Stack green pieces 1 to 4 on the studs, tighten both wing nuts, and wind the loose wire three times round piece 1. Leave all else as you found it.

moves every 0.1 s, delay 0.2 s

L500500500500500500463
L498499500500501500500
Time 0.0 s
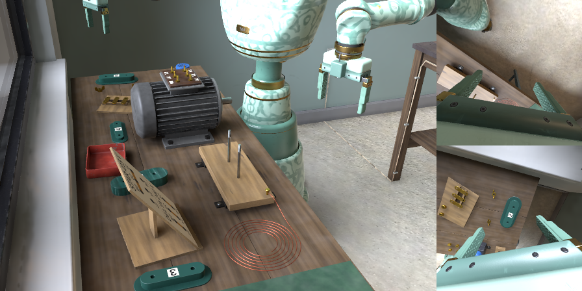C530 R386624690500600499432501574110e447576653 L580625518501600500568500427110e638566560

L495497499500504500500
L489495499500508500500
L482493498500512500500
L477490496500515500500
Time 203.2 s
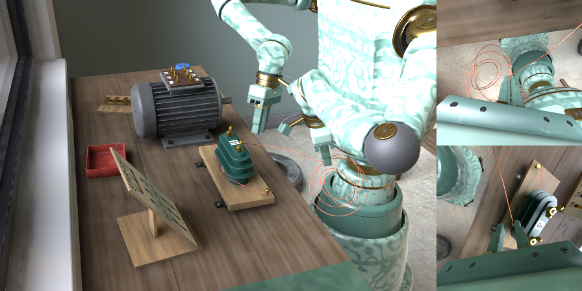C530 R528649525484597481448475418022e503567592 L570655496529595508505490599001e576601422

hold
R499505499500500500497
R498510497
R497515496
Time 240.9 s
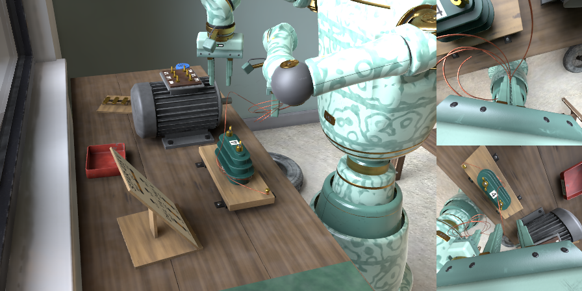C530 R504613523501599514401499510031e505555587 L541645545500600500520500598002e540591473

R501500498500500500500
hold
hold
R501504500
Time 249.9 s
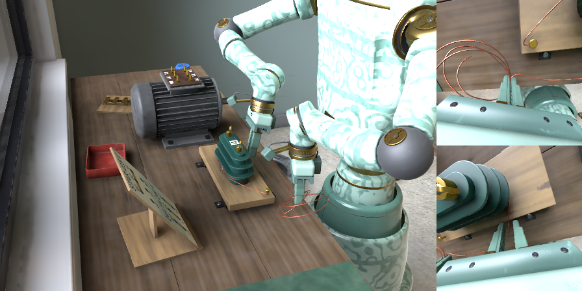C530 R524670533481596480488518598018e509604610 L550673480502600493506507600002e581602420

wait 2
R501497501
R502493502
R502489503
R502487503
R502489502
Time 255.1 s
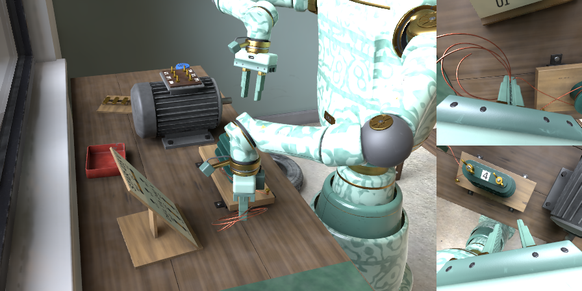C530 R524632547490598482422504562034e506576625 L512671462501600496504503600002e569598426

L475499516500489501500
L477499518500487501500
L481499518500487501500
L486500514499489501500
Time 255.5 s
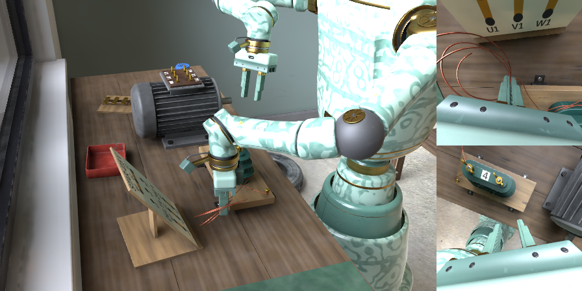C530 R524632547490598482422504562034e506576625 L501671468501600497489503599002e560599435

L491500509499493501500
L495499504500496501500
hold
hold
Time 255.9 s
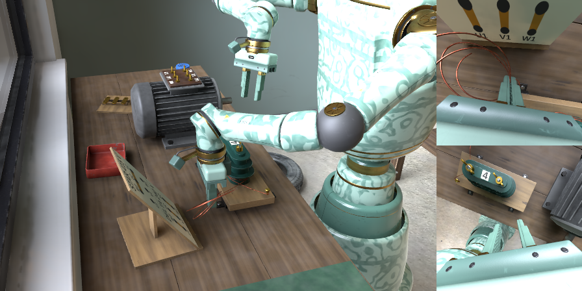C530 R524632547490598482422504562034e506576625 L496671474501600497476504597002e556599440

hold
L500501499501501502500
L501504499503501505500
L502508500506502508500
L503511501509503511500
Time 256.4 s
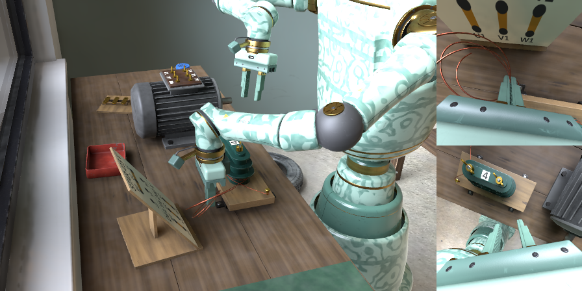C530 R524632547490598482422504562034e506576625 L496671474499600498476501597002e558600438

L504512503510504513500
R501499500 L505511503510504513500
L504508503508503510500
L502505501505502506518
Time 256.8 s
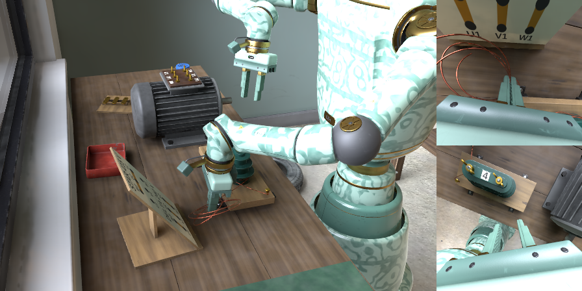C530 R524632547490598482422504562034e506576625 L497676475484598511481486597002e568606431

L501502501
hold
hold
hold
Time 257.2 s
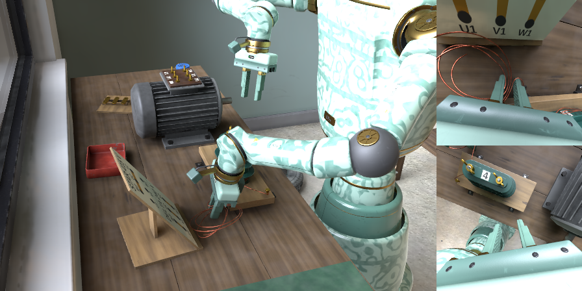C530 R524632547490598482422504562034e506576625 L498678476477596518485478596020e571607430

hold
hold
L501496499
L502492499
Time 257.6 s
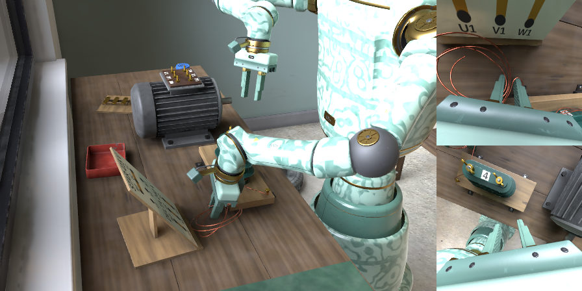C530 R524632547490598482422504562034e506576625 L498678476477596518485478596020e571607430

L504488498
L505486498
L504487497
L502490498
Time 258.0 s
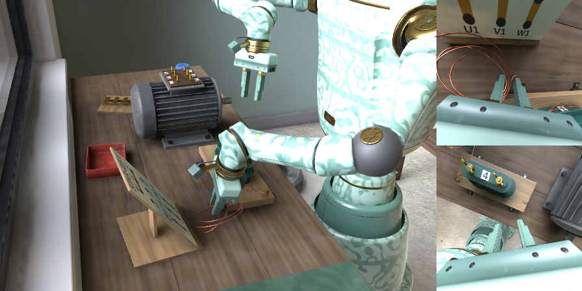C530 R524632547490598482422504562034e506576625 L499674475477596518485478596020e572605427

L501494499
hold
hold
hold
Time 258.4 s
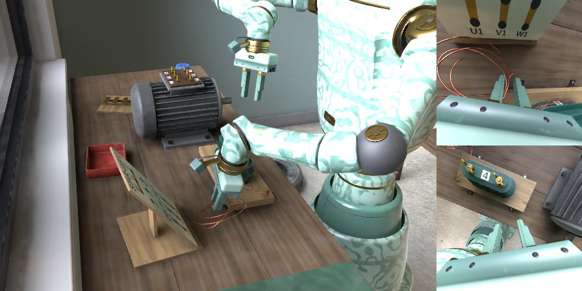C530 R524632547490598482422504562034e506576625 L499671474477596518485478596020e573604426

L501494500
L501487500499500498500
L501477500497501496500
L501470501496501495540
L503467499495501495540
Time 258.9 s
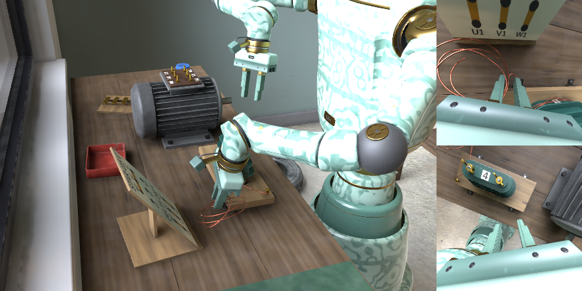C530 R524632547490598482422504562034e506576625 L500667474479596517485480597020e571601426

R500499500500500500536 L506467497495502495540
R499496502501499500500 L513464494495503494515
R498491505502497500500 L520461490495504494500
R495483510503495499500 L525459488495506494500
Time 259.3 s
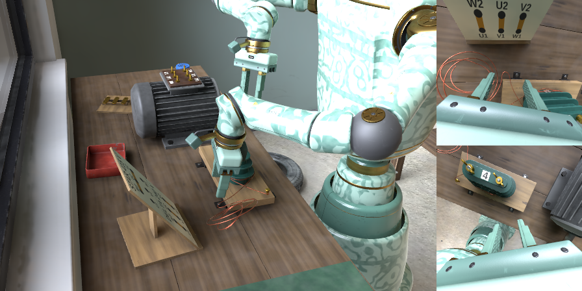C530 R524632547490598482422504562066e506575625 L501653473486598510486488598070e568592424

R492477514504493499500 L527459487495506494500
R491475515505491499500 L526462488496506494500
R492476514505491499500 L523466489496505494500
R494481511504494499500 L517475491497504495500
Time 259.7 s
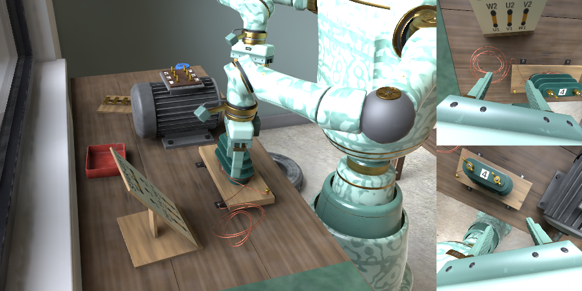C530 R521624551493599486417502556070e508568630 L511636468494600504493496600070e572580419

R496488508503497499500 L512484494498502497500
R498494504 L506493498499501498500
R500498501501499500500 L502497500
hold
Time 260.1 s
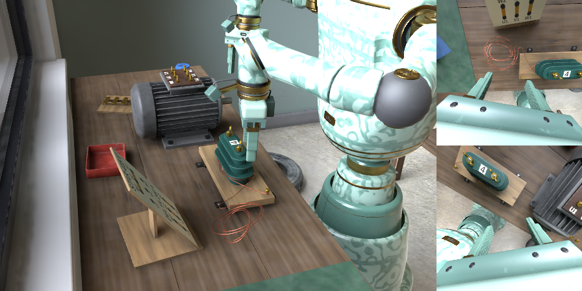C530 R519617556495599491413501549070e509564632 L518626465499600500497500600070e574574417

hold
hold
hold
hold
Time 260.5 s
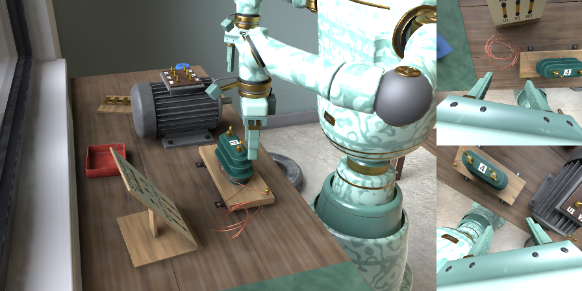C530 R519617556496600491412500548070e509564632 L518626465500600500498500600070e573574417

hold
hold
hold
hold
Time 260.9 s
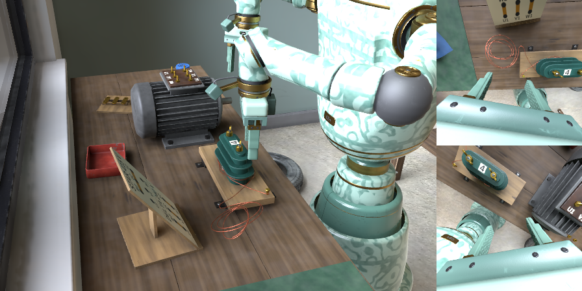C530 R519617556495600491412500548070e509564632 L518626465500600500498500600070e573574417

hold
L498503501500498500460
L496507503500495500460
L492513506500491499460
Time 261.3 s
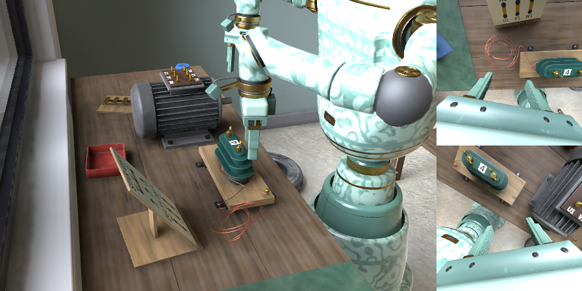C530 R519617556495600491412500548070e509564632 L518626465500600500498500600070e573574418

L488518508500487498479
L486522511500484498500
L485524512500482499500
L485525512500482499500
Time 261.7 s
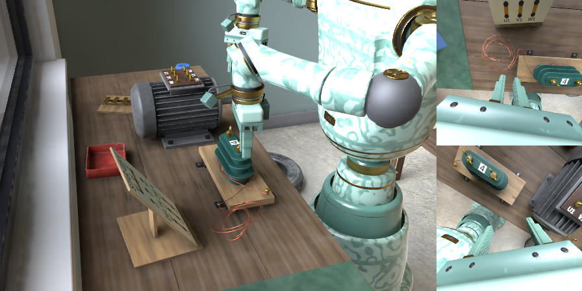C530 R519617556495600491412500548070e509564632 L514633467502600500482500598017e568578422

L484525511500482498500
L484525512500482498500
L485525512500483498500e485509517
L489528509500487499500
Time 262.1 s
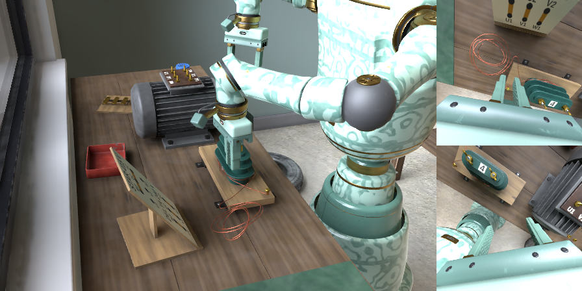C530 R519617556495600491412500548070e509564632 L507644473505600501457501590017e560583429

L493530506500491500500
L498532504500495500500
L500531502
L501528501
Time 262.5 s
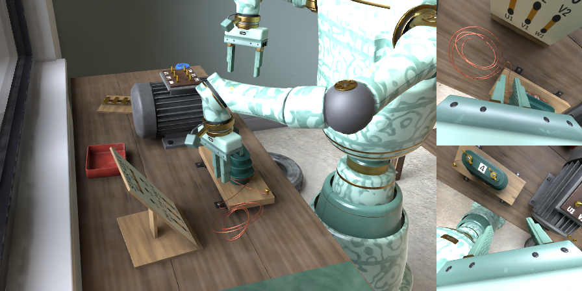C530 R519617556495600491412500548070e509564632 L503657476507600502441503581017e557589434

L502524501
L501519501
L501516500
L501513500
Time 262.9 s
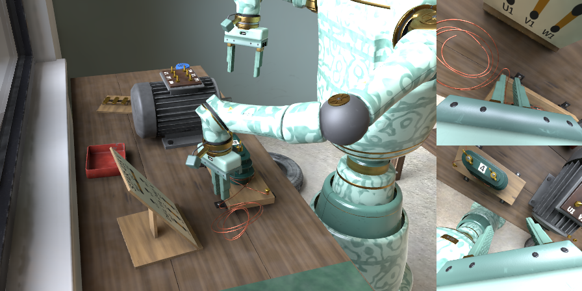C530 R519617556495600491412500548070e509564632 L503668477507600502441503581017e557595436

L501510501
L500509500500500501483
hold
hold
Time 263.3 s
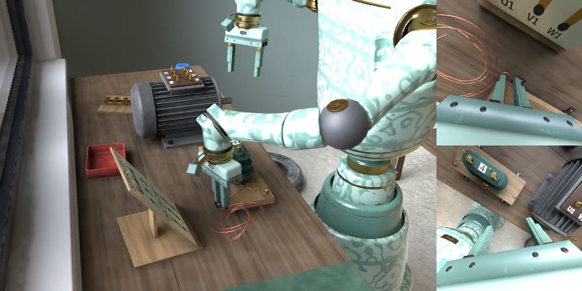C530 R519617556495599491412500548070e509564632 L503672477507600502441503581017e558597437

hold
hold
hold
hold
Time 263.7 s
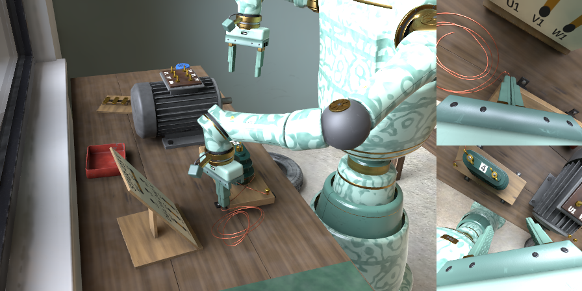C530 R519617556495600491412500548070e509564632 L504672475508600500441505581001e558597437

hold
hold
hold
hold
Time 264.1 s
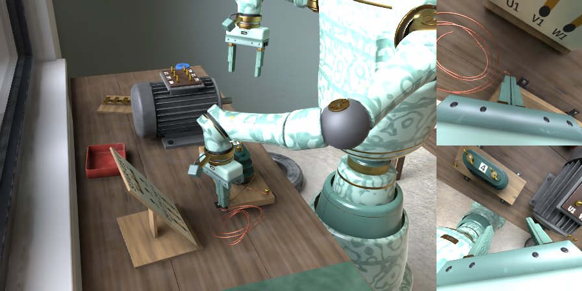C530 R519617556495599491412500548070e509564632 L504672475509600500441505581001e557597437

hold
hold
hold
hold
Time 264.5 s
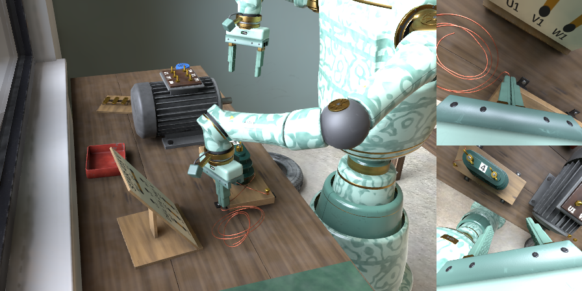C530 R519617556495599491412500548070e509564632 L504672475509600500441505581001e557597437

L496505506
L497501505
L499497503
L501494500
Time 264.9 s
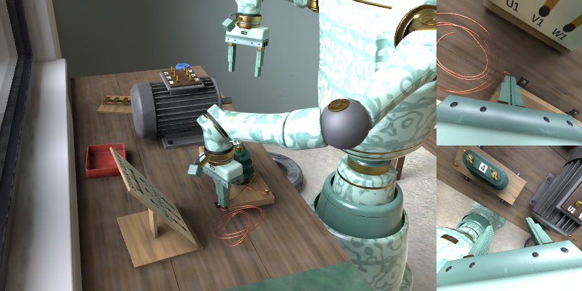C530 R519617556495600491412500548070e509564632 L504672476508600501441504581000e557597437

L502493498
hold
hold
L500500501
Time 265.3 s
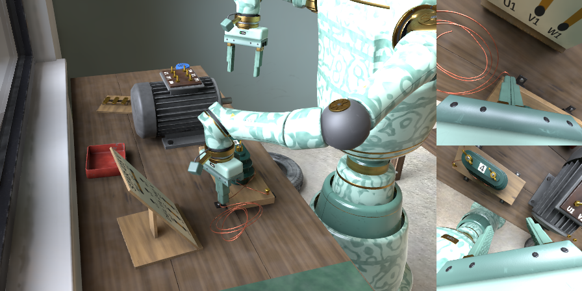C530 R519617556495600491412500548070e509564632 L504670476506600502441502581000e559596435

hold
hold
hold
hold
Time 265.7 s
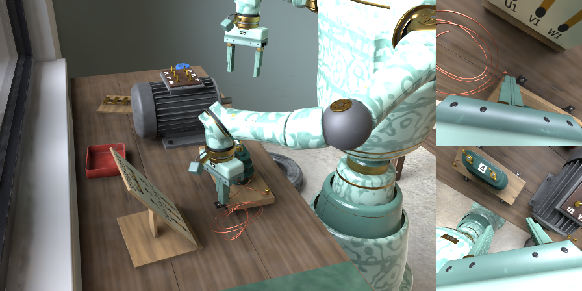C530 R519617556495600491412500548070e509564632 L504670476506600502441502581000e559596435

hold
L496500502500501499500
L492500504500502499500
L489499505500503499500
L487499506501504500500
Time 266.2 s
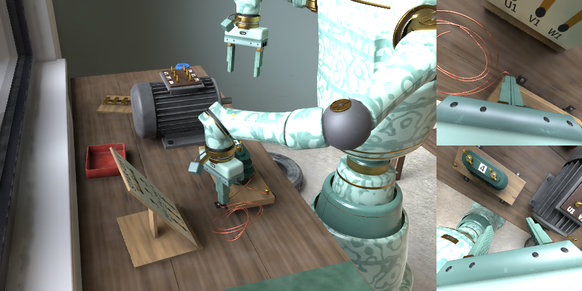C530 R519617556495600491412500548070e509564632 L503670476507600502442502581000e557596437

L488500505501504500500
L491500504500503500500
L495499503
hold
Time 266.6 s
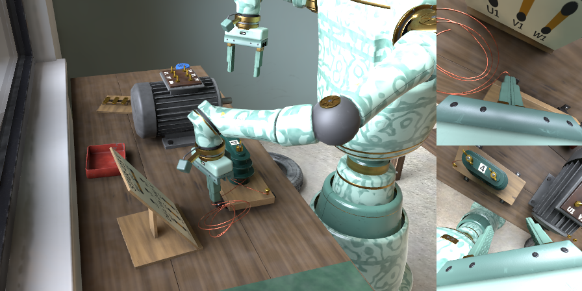C530 R519617556495600491412500548070e509564632 L498670479508600503446502584000e554597442

hold
hold
L500500500
hold
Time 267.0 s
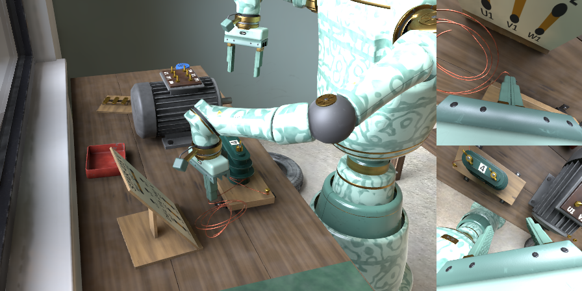C530 R519617556495600491412500548070e509564632 L497670479508600502447502585000e553597442

hold
hold
hold
L498500504500501499500
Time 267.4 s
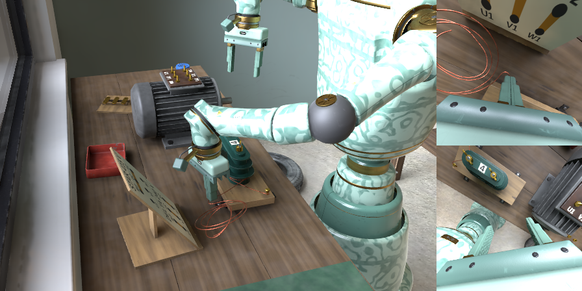C530 R519617556495600491412500548070e509564632 L497670479508600502447502585000e553597442

L494500508501503499500
L491499513501504499500
L490499516501505498500
L491499518501506498500
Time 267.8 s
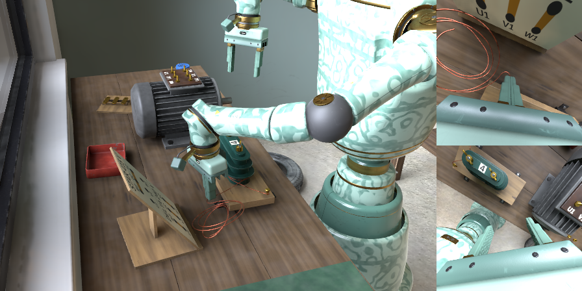C530 R519617556495600491412500548070e509564632 L495670481509600503449502586000e551597446

L493500519502506498500
L494500520502506498500
L495499520502507497500
L497499521502507497500
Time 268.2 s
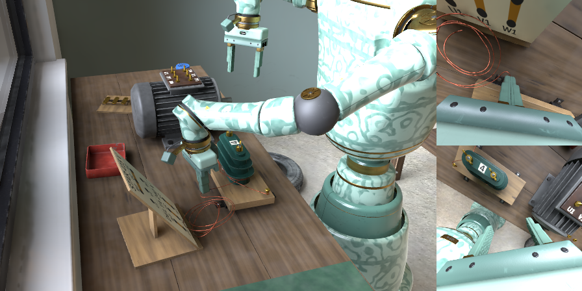C530 R519617556495600491412500548070e509564632 L492670489513599504457502590000e547598456

L498500520502506497500
L499500517502505498500
L499499512501504499500
L499499506
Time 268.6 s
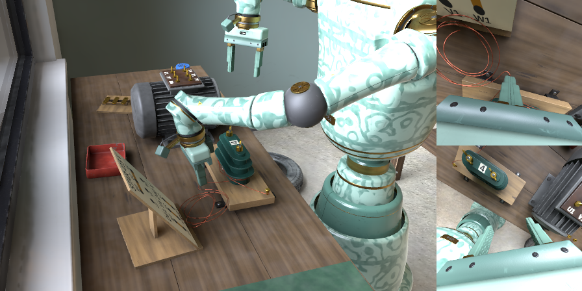C530 R519617556495600491412500548070e509564632 L491670498519598505466501594000e544598465

hold
hold
hold
L498499501501499500520
hold
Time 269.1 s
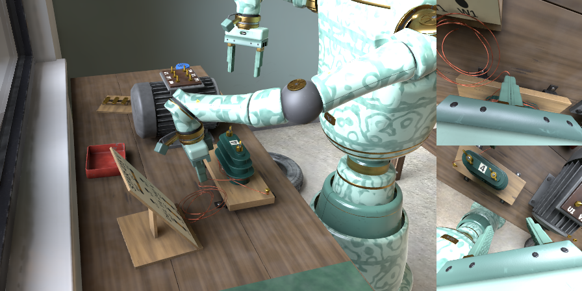C530 R519617556495600491412500548070e509564632 L491670500520598505469501595000e543598466

L499500500
hold
hold
hold
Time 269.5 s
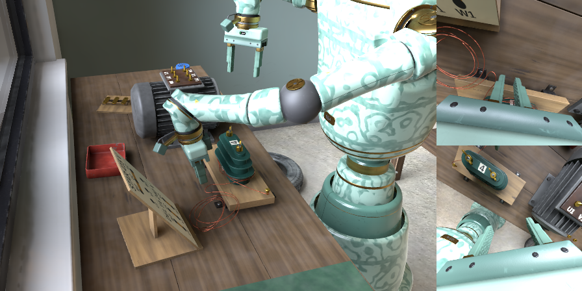C530 R519617556496600491412500548070e509564632 L490670500520598506469501595020e543599467

hold
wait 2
L500496500
L499492500
L498487499
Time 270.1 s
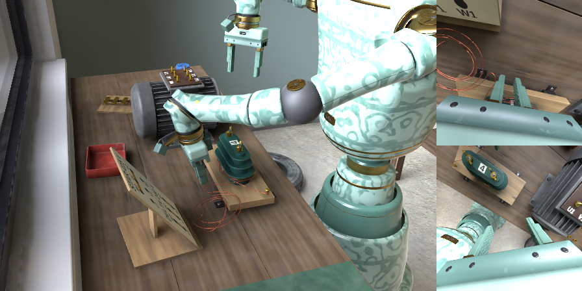C530 R519617556496600491412500548070e509564632 L490670500520598506468501595020e543598466

L498483499e497488496
L498484499
L499488500
L500494500
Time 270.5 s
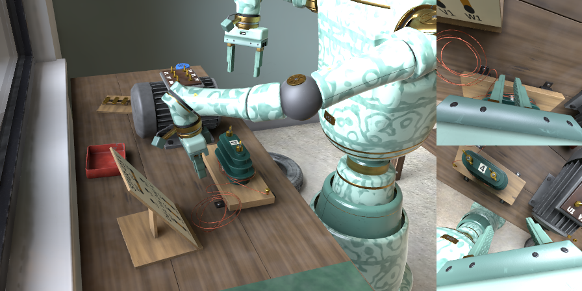C530 R519617556495600491412500548070e509564632 L489663500520598506468501595020e542594465

L500497500
hold
hold
L503501497500501500494
L507503494500503500500
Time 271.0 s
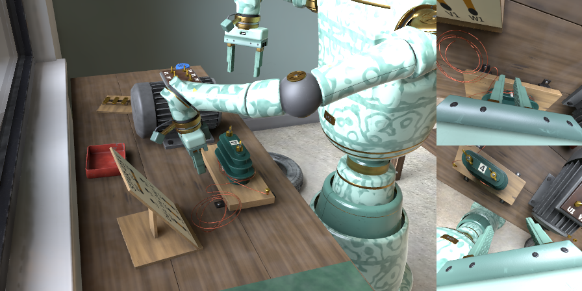C530 R519617556496600491412500548070e509564632 L489662500520598506468501595020e542594465

L512505489501504501500
L515507487501505501500
L513509490
L508511495500502500500
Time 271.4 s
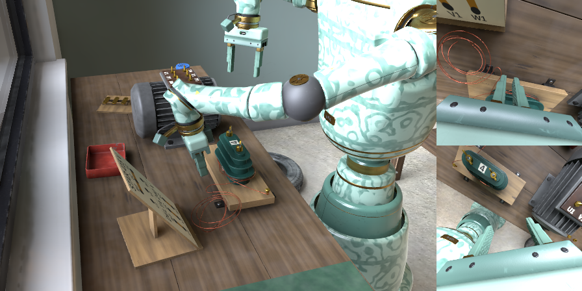C530 R519617556496600491412500548070e509564632 L493664496519598506473500596014e545595457

L504512499
L503513500
L503511501
L502509501
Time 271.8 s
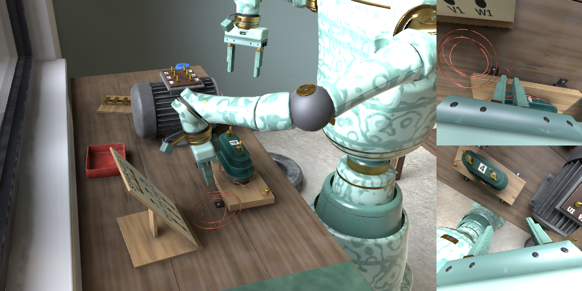C530 R519617556496600491412500548070e509564632 L496669494519598506476499597014e547598456

L501505500
hold
hold
L501499500500500500486
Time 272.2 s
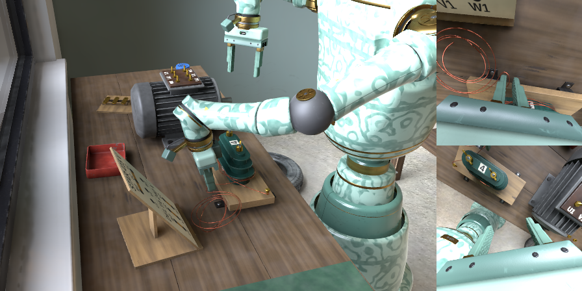C530 R519617556496600491412500548070e509564632 L496672494520598506475499597014e547600457

hold
hold
hold
hold
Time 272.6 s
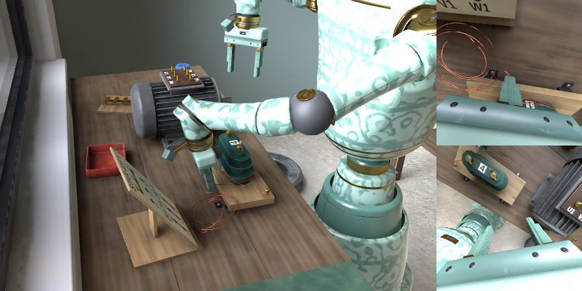C530 R519617556495600491412500548070e509564632 L496672494520598506475499597000e547600457

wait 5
L496498499
L491497499500501500500
L487496500501502500500
L487496503501503499500
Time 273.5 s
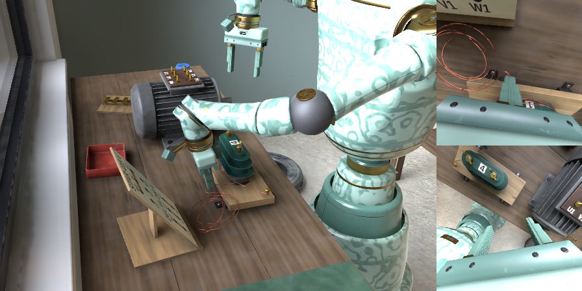C530 R519617556495600491412500548070e509564632 L495671494520598506476499597000e546599458

L492497509501504498500
L497499516502506498500
L499500518503508498500
L501500519503509498500
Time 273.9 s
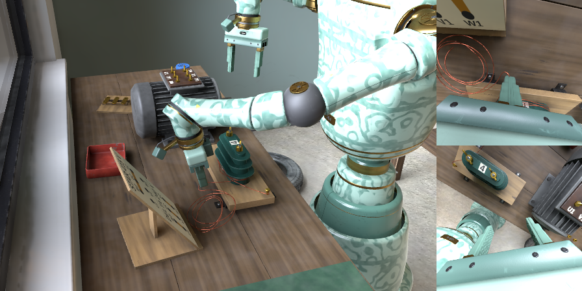C530 R519617556495600491412500548070e509564632 L491670497523597506480498598000e543599467

L503499520504509497500
L505499520505510497500
L508499520505511497500
L509499519505510497500
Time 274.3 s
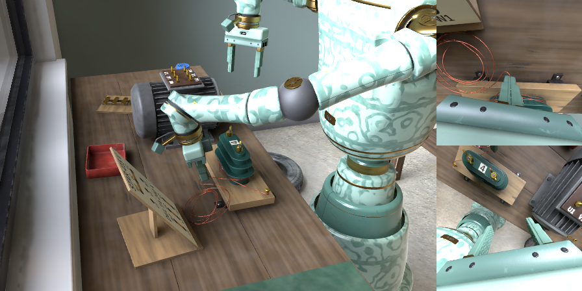C530 R519617556495600491412500548070e509564632 L493671504529595508493494600000e542600474

L508499515505508498500
L505499511504505499500
L502499507
hold
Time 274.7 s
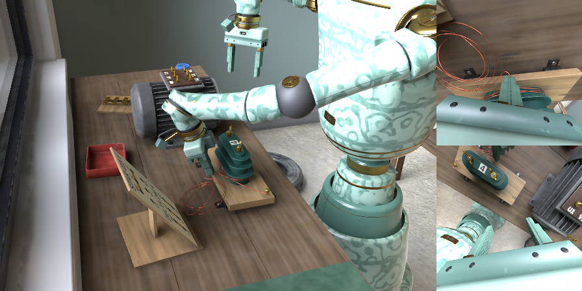C530 R519617556495600491412500548070e509564632 L497670509534594509507488599000e542601477

hold
L500499503501500500518
L501499501
hold
